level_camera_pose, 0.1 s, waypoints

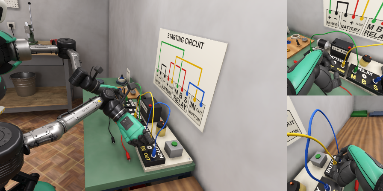R 64 408 513, 63 73 25, 40 -3 -91, 0, tips 19 37 106, 19 60 107, 6 46 62, -10 43 55, -22 42 50. L -66 381 694, 59 74 -33, -49 0 -87, 9, tips 18 -30 107, 18 -64 108, 6 -43 74, -10 -41 66, -22 -39 59. Base. Camera 482, 4 41 91, 100 -9 0
R516602378563573525540497409000t500500500i500500500m500500500r500500500l500500500 L484595424559574467451500413009t500500500i500500500m500500500r500500500l500500500 B500500500

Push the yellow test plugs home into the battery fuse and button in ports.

R517606379564573525540496409000t501505497i501494497 L484595424559574467451500413010t500500499r500501499 B500499499
